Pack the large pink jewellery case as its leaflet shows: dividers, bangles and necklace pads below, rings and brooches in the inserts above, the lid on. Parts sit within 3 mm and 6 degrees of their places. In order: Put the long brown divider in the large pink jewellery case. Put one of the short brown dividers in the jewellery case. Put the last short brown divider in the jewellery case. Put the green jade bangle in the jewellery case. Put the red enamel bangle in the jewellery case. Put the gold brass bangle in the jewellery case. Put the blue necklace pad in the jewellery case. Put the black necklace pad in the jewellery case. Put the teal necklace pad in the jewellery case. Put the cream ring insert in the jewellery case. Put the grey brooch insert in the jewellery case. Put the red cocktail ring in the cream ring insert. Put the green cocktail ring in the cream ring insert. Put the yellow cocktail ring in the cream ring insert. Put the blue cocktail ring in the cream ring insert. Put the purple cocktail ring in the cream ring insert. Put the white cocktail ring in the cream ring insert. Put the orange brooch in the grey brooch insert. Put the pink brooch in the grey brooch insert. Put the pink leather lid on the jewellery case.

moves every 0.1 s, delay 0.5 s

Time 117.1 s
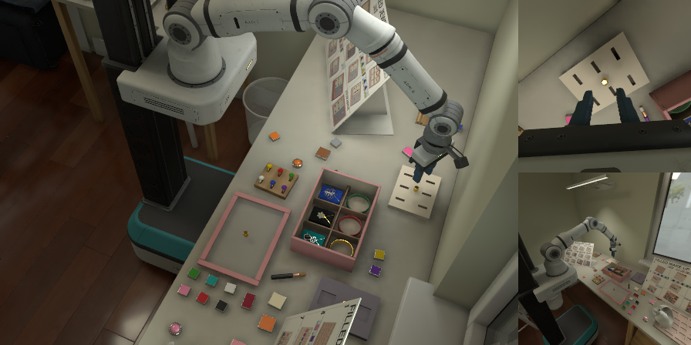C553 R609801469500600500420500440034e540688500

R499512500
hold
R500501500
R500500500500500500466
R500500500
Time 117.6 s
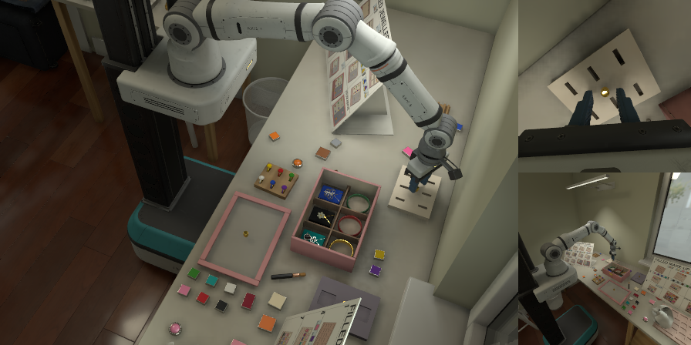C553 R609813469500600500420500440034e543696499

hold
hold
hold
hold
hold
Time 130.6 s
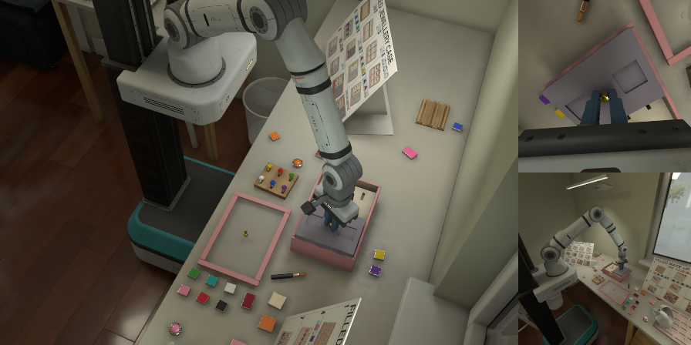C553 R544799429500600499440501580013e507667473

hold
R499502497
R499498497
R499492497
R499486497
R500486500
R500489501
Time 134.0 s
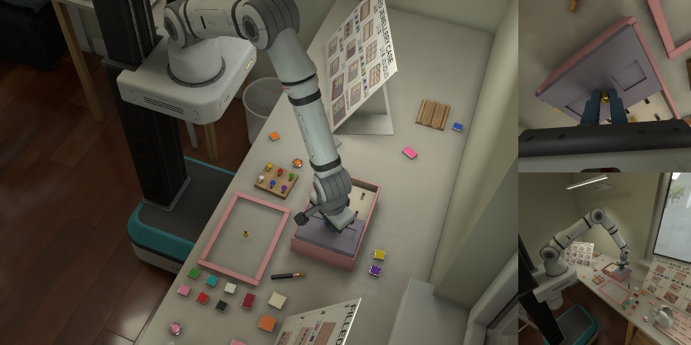C553 R544799429511599513440496580013e503669469

R500498500
hold
hold
hold
R500500501501500498500
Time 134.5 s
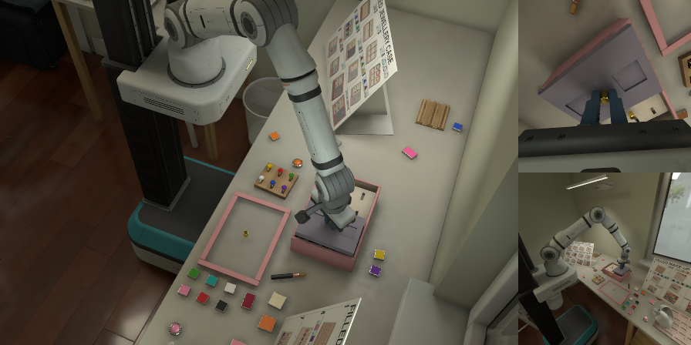C553 R544795428509599515441493581013e503666470

R500500501503500497500
R499500501504501495500
R500502501504501495500
R500508501503500496500
R500515500
R500517498
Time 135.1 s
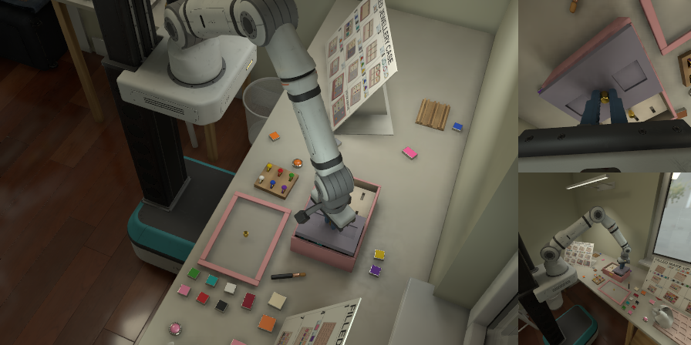C553 R544795429511598517441493581013e502667470

R498515499
R498514500
R498513499
hold
hold
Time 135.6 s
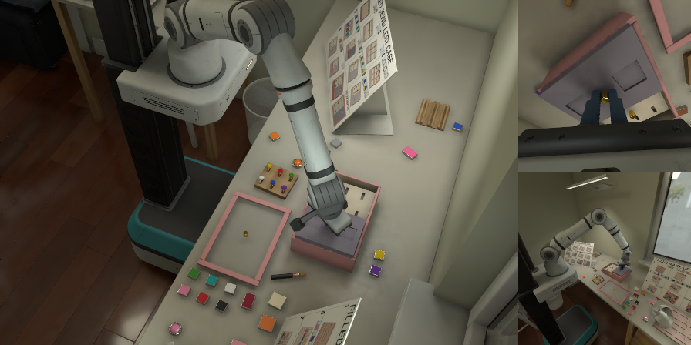C553 R544798429517597518442495581013e501669467

hold
R498506499
R498502499
R498496499503501503500
R498490499
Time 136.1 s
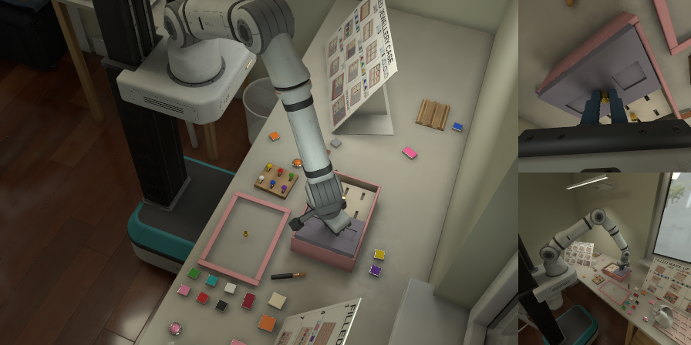C553 R544799429518597517441497581013e501670467

R499488500
R500489500
R500494500
hold
hold
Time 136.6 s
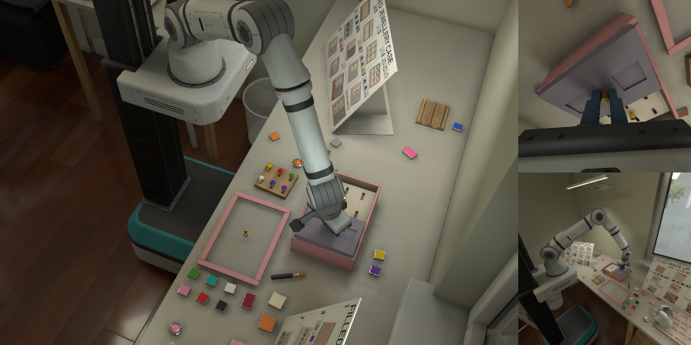C553 R543797428516597520441493581013e501669467

R500499500
hold
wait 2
R500500500502500498500
R500500501503499496500
R500501501504499494500
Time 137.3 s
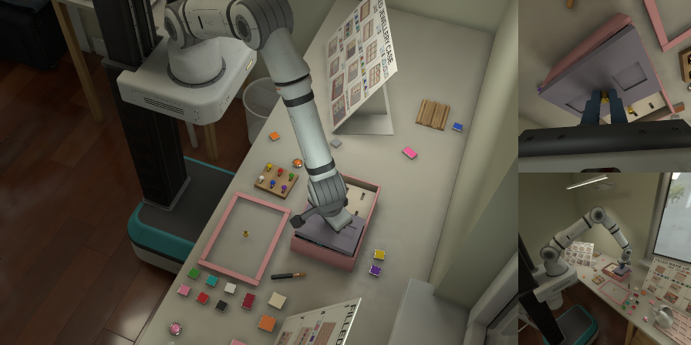C553 R543794428516597520442493581013e500667468

R501502501505499494500
R501508500504500496500
R500515500
R499516499
R499515498
hold
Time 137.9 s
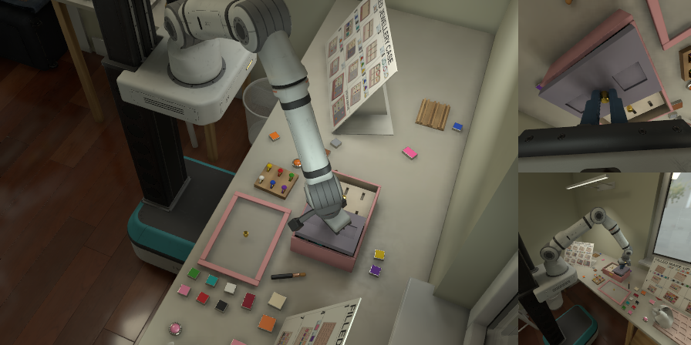C553 R544795429522594525440493580013e498669466

R498513497
hold
R499510497
hold
hold
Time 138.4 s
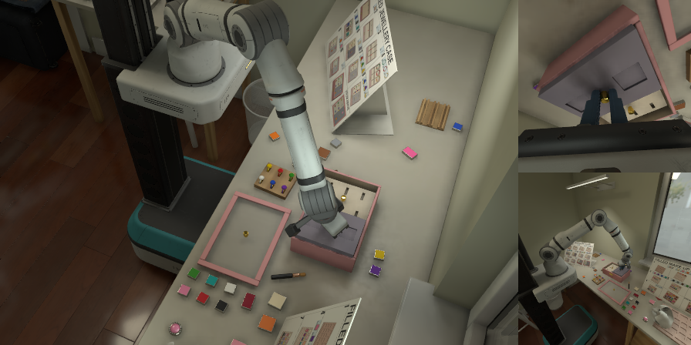C553 R544799429525593525440495580013e499671464

R499505497
R499501497
R499495497
R499490498
R500488500
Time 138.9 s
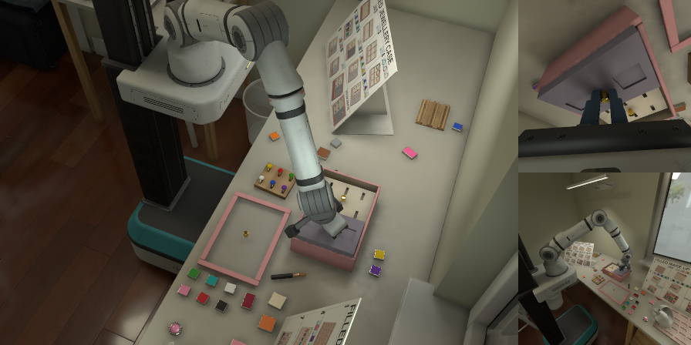C553 R544799429526593525439496579013e499672464

R500489500
R500494500
hold
hold
hold
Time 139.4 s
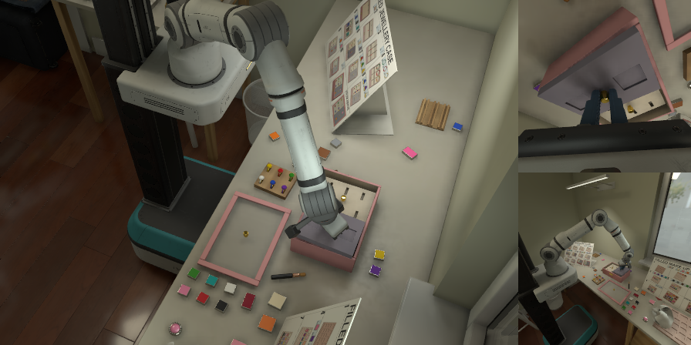C553 R543795428524593527440492580013e498670465

hold
R500500501501499498500
R500500501503499495500
R500500501505499494500
R500502501505499494500
R500508500503500496500
R500514500
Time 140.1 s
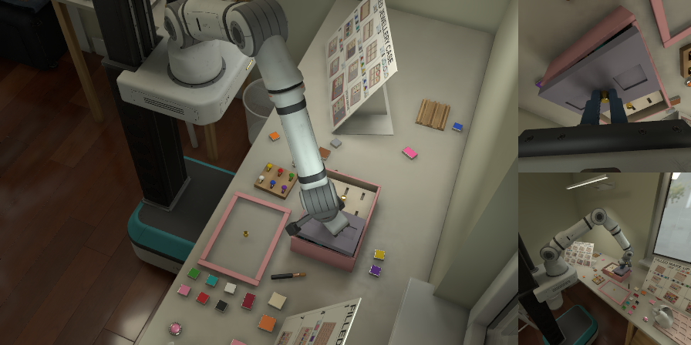C553 R543794428524593527440492580013e498669465

R500516499
R499514498
R499514497
hold
hold
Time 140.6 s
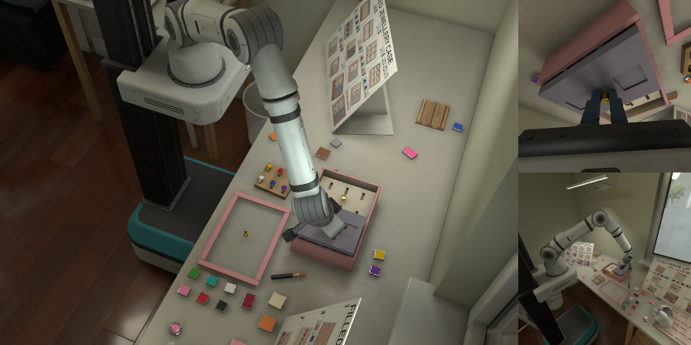C553 R543797429532589534438492578013e496673461

hold
hold
R500505496
R500501496
R500495496
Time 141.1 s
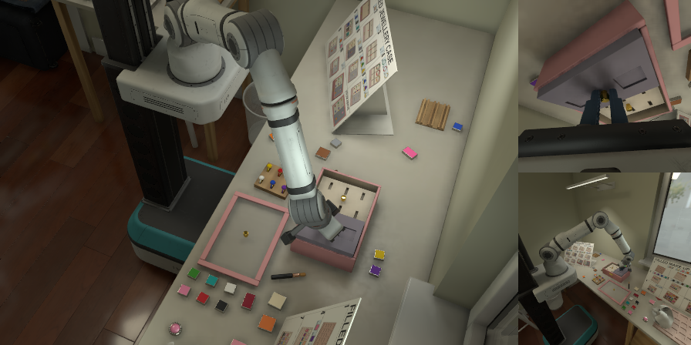C553 R543799429534589532438496578013e496674461

R499490499
R499487500
R500488500
R500494501
hold
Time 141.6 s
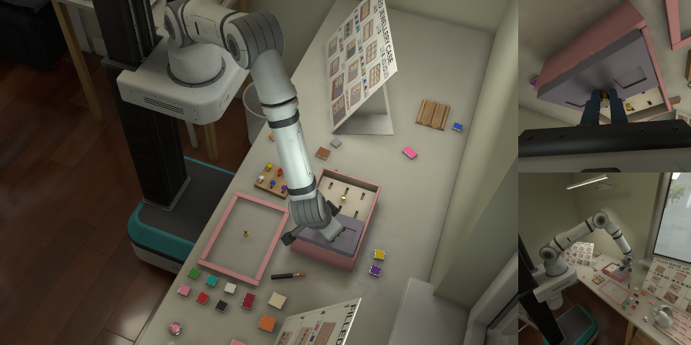C553 R543798428532589533438494578013e496674461

hold
R500499500
hold
hold
hold
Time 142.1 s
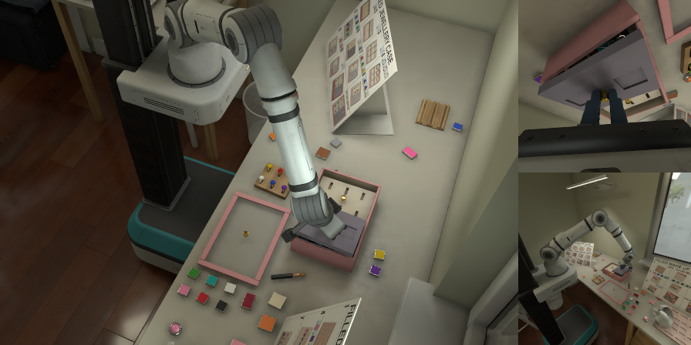C553 R543794428532589533438492578013e495671462

R500500500502499497500
R500500500504499495500
R500501501505499493500
R500502501505499493500
R500508501503499495500
R500514500
R499516499
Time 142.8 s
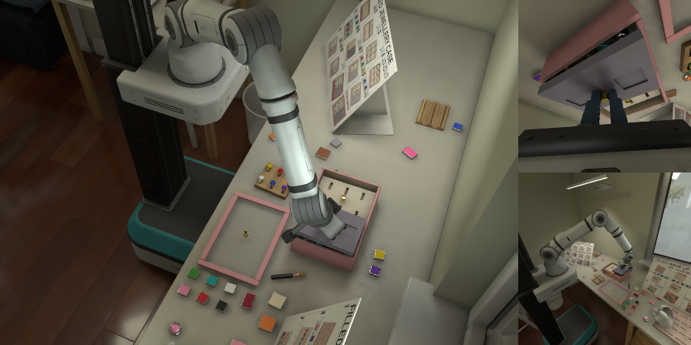C553 R543794428535586537437493577013e495672461

R499514497
hold
R499511496
hold
hold
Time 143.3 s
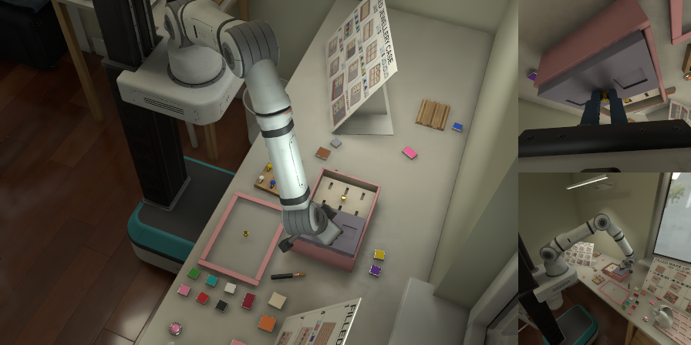C553 R543798429541582540436495576013e494677458

hold
R499503495
R499498495
R499492495502503503500
R500487496
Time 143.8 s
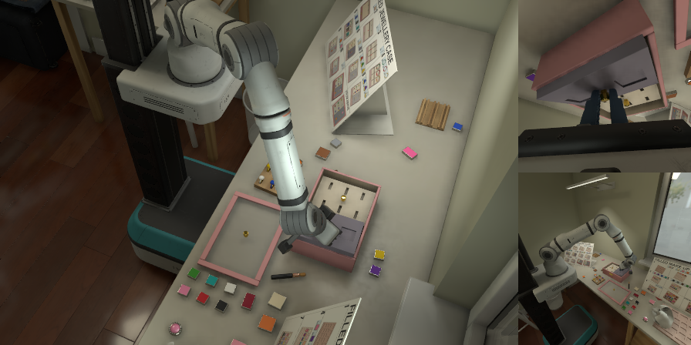C553 R543799429541582540435496576013e494678457

R500486500
R500488501
hold
hold
hold
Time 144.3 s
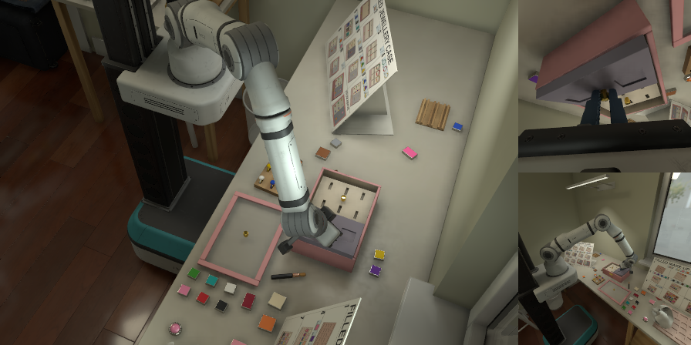C553 R543797428540582541436493577013e493677458

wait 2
R500495500
R500490501
R503488503
R507488505501500499500
R513492509504500497500
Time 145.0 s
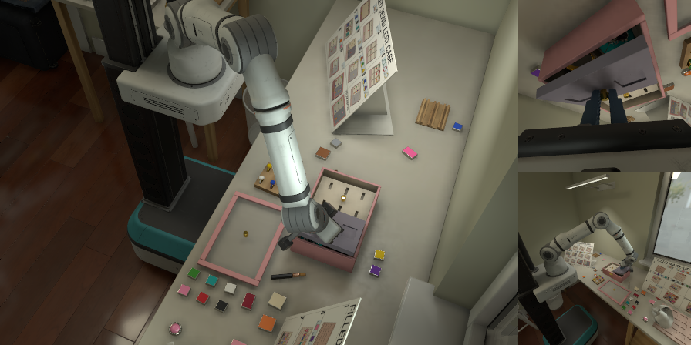C553 R543794428540582541436493577013e493674459

R519496513508499495500
R527499519510499493500
R533500523510500493500
R535501525507501495500
R536501526
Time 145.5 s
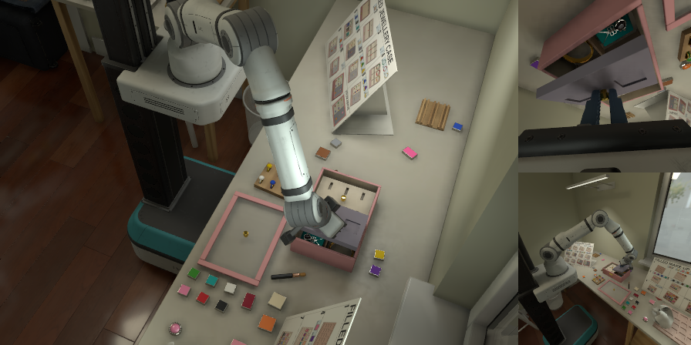C553 R547788431542579544436492577013e493672461

R536501527501500499500
R536501527
R537501527
R537500527
R537500527
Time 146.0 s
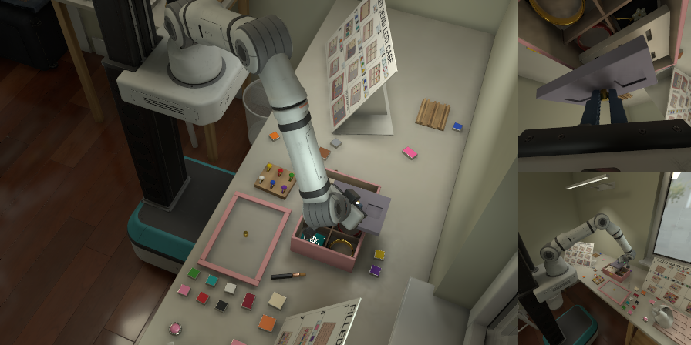C553 R563789442548570553435488575012e502677463

R536501526
R536501526
R537500527
R537500527
R536501526
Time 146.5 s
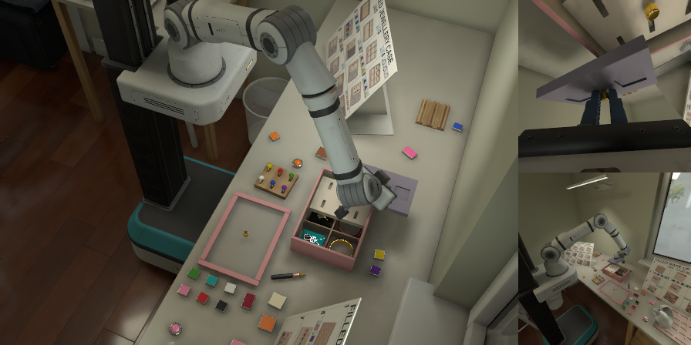C553 R584789456548570553435488575012e514678471

R533507524
R529513521
R519522514
R510528506
R503531502
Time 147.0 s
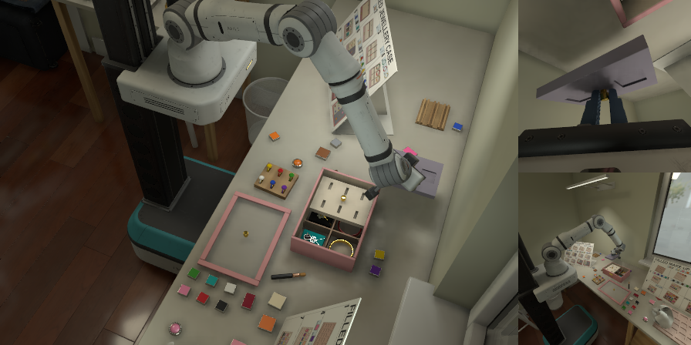C553 R604790470548570553435488575012e525682480

R500530500
R500522500
R499514500
R499506500
R499502500
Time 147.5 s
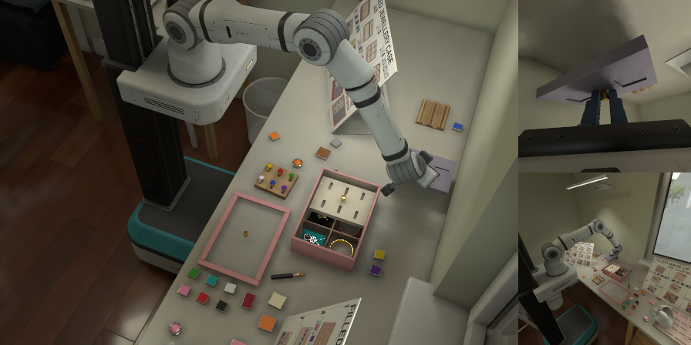C553 R613804477548570553435488575012e532693483

hold
hold
hold
R500500500
R500502500
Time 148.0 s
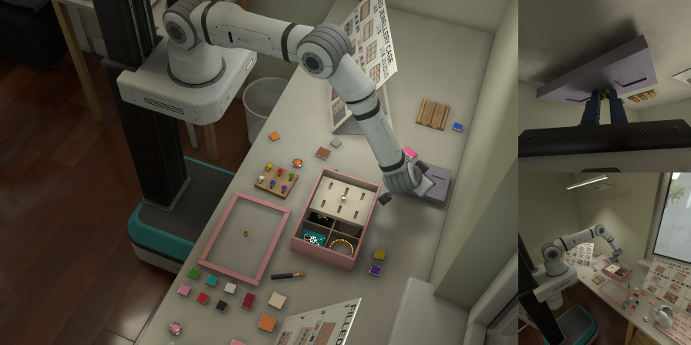C553 R613810477548570553435488575012e534699482

R500504500
R500505500
R500504500
R500504500
R500504500
R499504500
R499504500
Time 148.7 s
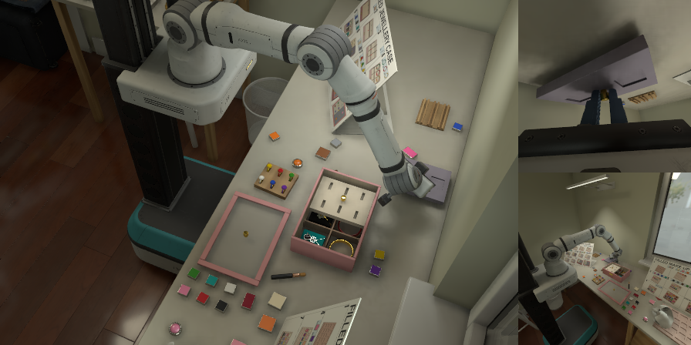C553 R613811477548570553435488575012e534700482

R500504499
R500503499
R499499501
R499499501
hold
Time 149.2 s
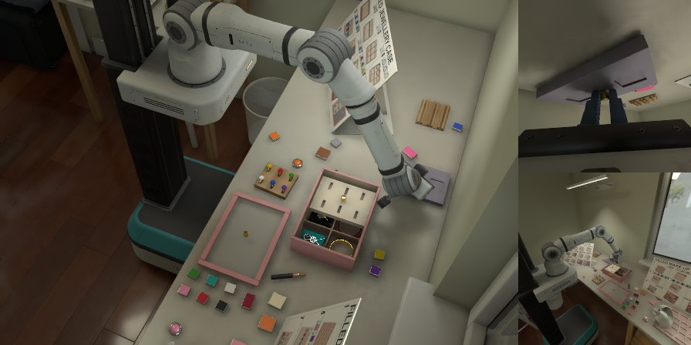C553 R613814477548570553435488575012e534702481

hold
hold
hold
R500500500500500500515
R500500500500500500511
hold
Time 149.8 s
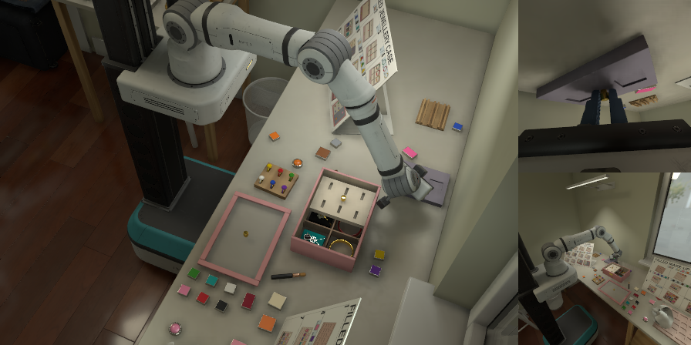C553 R613814477548570553435488575012e534702481

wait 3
R500493500
R500484500
R500471500
R498463500
R495463499500497499500
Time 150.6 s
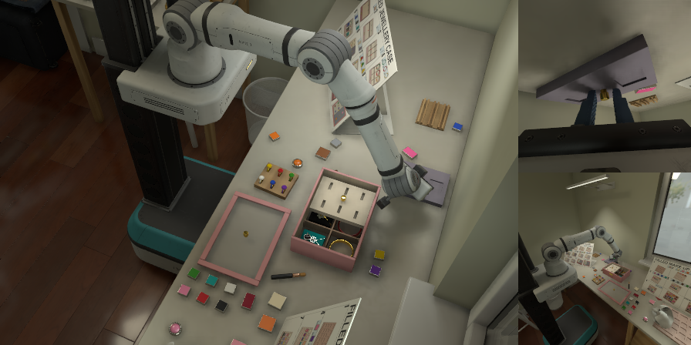C553 R613814477549570553435488575023e534702481

R490469498500493498500
R485480497499487496500
R480490496498481493510
R478495494497477491500
R476497494496476491500
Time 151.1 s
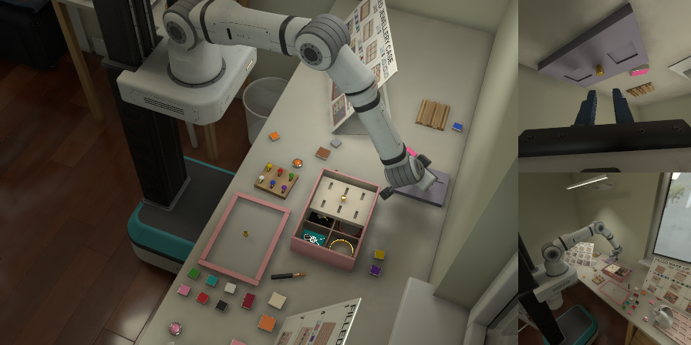C553 R612799476548569553434489574023e531690483

R476499494495476492500
R475500494494476492500
R476501493493476492500
R476501493492476492500
R476502492491477493500
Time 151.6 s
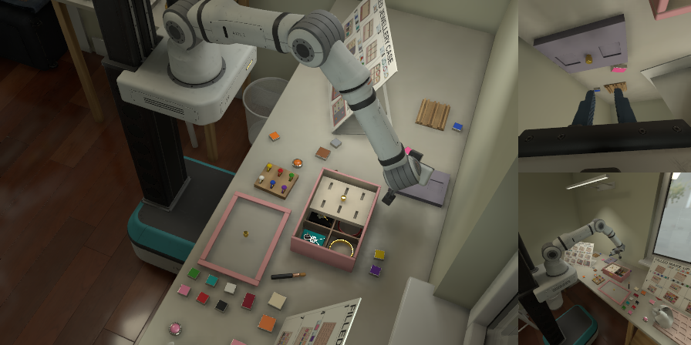C553 R602793474536567565412502548033e528689479

R475503492491477493500
R476503491490477493500
R476503491489477493500
R476503491488478493500
R476503490487478494500
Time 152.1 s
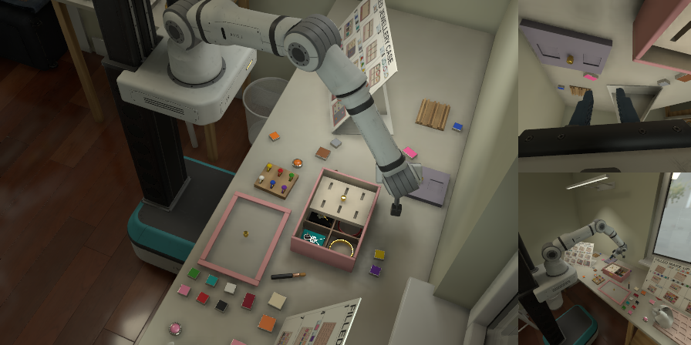C553 R588794470517573566402519504033e526688477

R477503490486479494500
R478503490486479494500
R478503489485480494500
R478503488484480494500
R478503489483480494500
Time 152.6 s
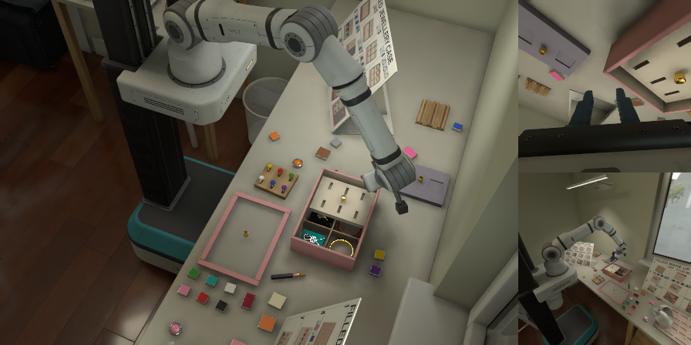C553 R575796465502584554413527459033e523681478

R478502489483481495500
R480502489483483495500
R482502489484485495500
R486501492487489497500
R491500495492493498500
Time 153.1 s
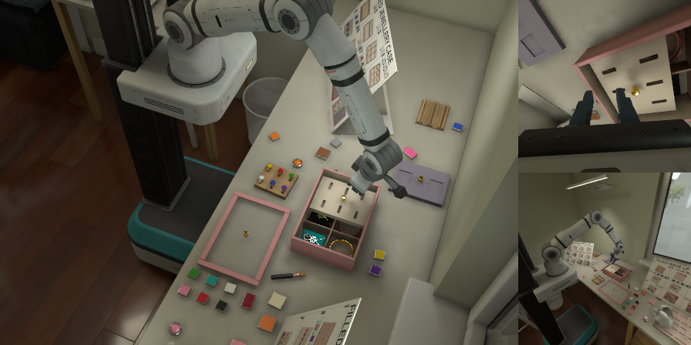C553 R563798459497597523441517421033e519670483

R496500498496496499500
hold
hold
hold
hold
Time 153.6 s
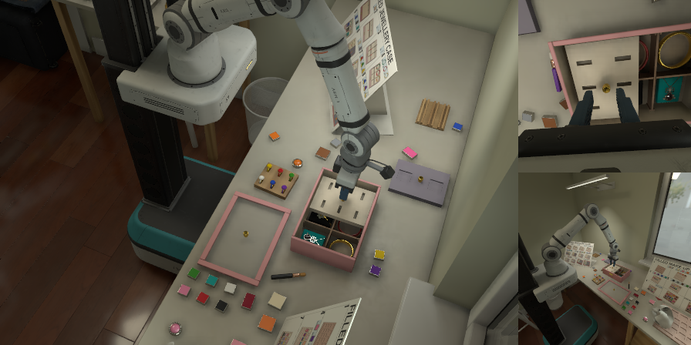C553 R555798455500600501459501409033e516661487

R500505500
R501510500
R501515501
R501516501
R500514501
R500510500
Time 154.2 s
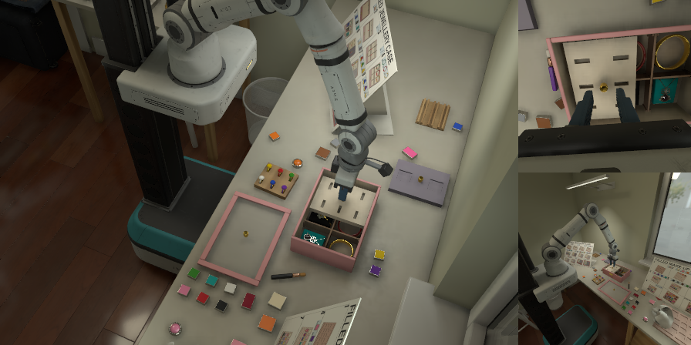C553 R555799455500600500461500408033e516662487

R500505500
hold
hold
R499500500500500500467
hold
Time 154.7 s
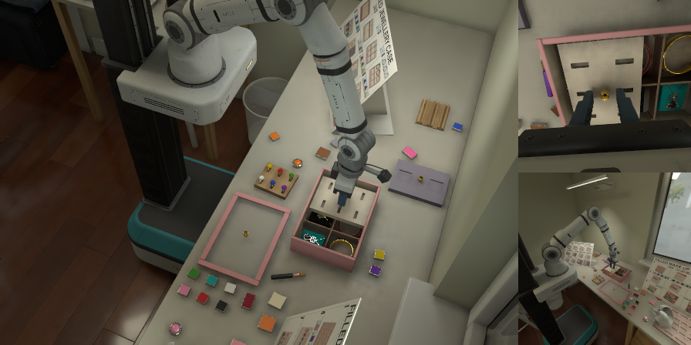C553 R555806455500600500460500408033e519667485

hold
hold
hold
hold
hold
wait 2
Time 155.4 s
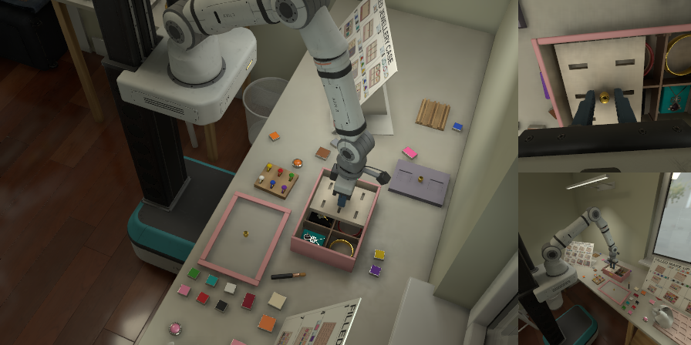C553 R555807455500600500460500408019e519667485

hold
R501499501
R501498501
R501498503
R501499504
R501500504
R501501502500500500514
R500501501500500500512
hold
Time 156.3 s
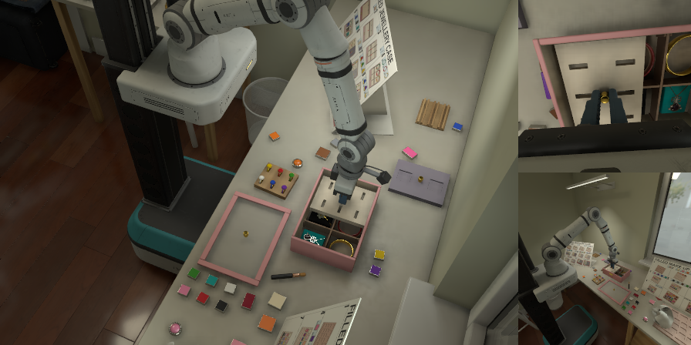C553 R556807455500600500460500408012e519667485

hold
hold
hold
hold
hold
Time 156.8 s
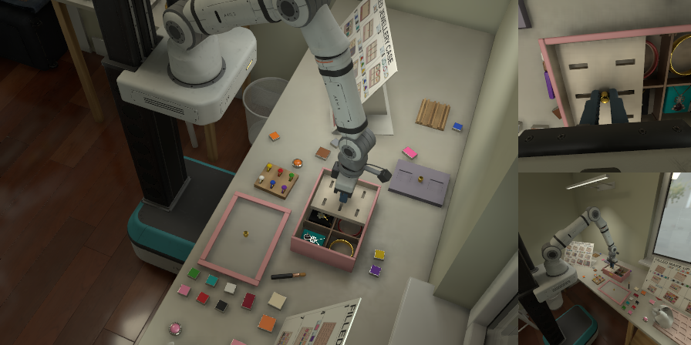C553 R556807457500600500460500408026e520667486

R500493500
R502484501
R509476504
R520473507500500500510
R537481513
R551491518
R557500521
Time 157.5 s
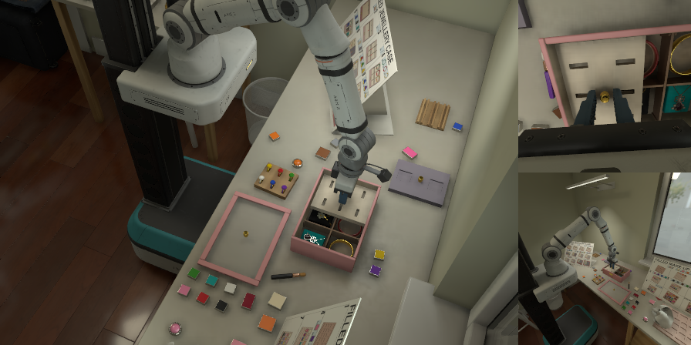C553 R556805457500600500460500408024e519665487

R558503521
R558505521
R558505520
R555505519
R549504518
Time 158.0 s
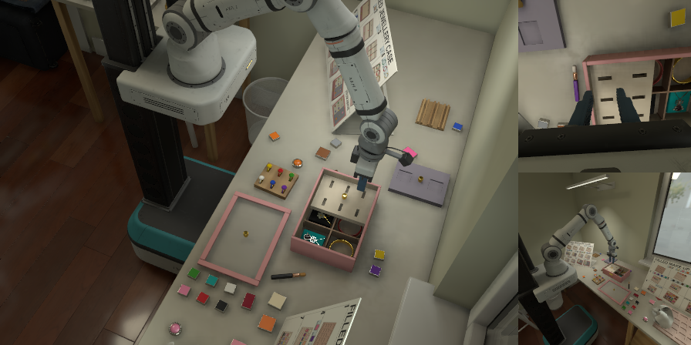C553 R574796463500600500460500408034e525666495

R536503514
R523502508
R511501503
hold
hold
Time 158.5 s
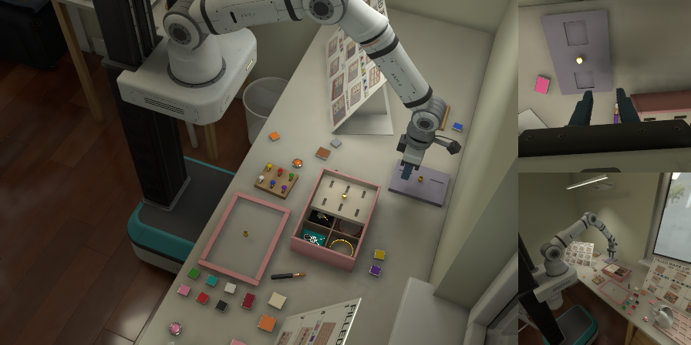C553 R604798474499600500460500408034e539682503

hold
hold
hold
R500505500
R500511501
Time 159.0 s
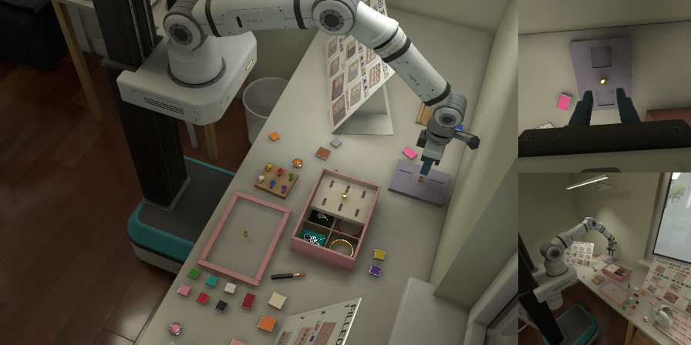C553 R613799477500600501460500408034e542687504

R501520501
R501526501499500500500
R500527501
R500523501
R500516500
R499511500
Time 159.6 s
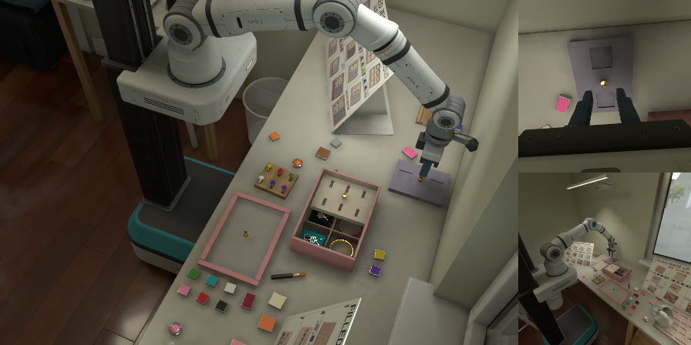C553 R613804477500600501460501408034e543690504

R500505500
R500502500
hold
R499500500500500500466
hold
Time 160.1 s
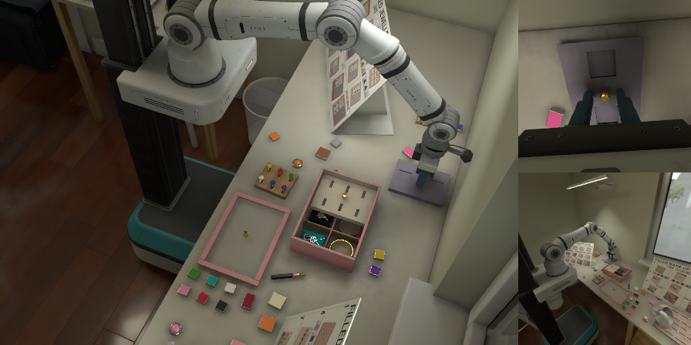C553 R613815477500600500460500408034e545698504

hold
hold
hold
hold
hold
hold
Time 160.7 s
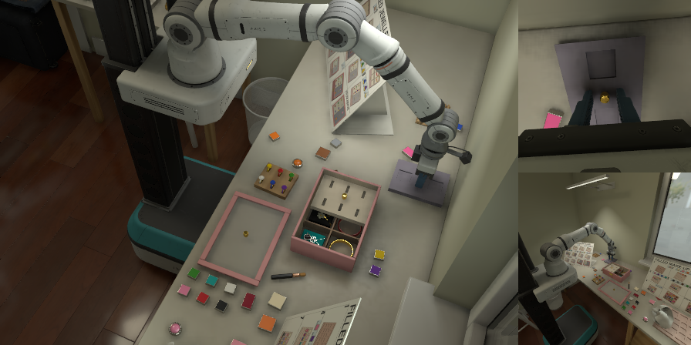C553 R613815477500600500460500408027e545698504

R500492500
R500482500
R500466500
R499454500
R495454497
R489464493
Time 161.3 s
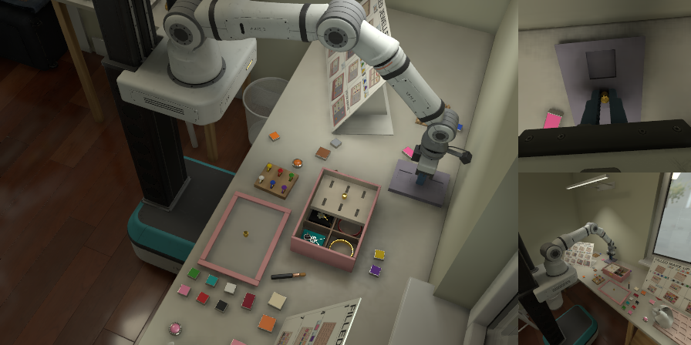C553 R613814477500600500460500408012e545698504

R475477483
R460487473
R451495467
R449500465
R450504466
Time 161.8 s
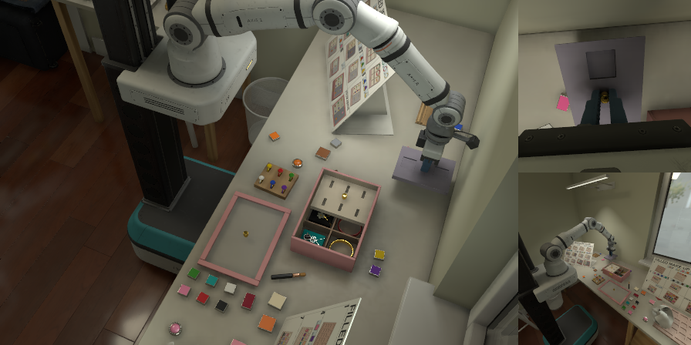C553 R612796476500600500460500408012e540682504

R450505466
R449504465
R449504465
R450504465
R450505466
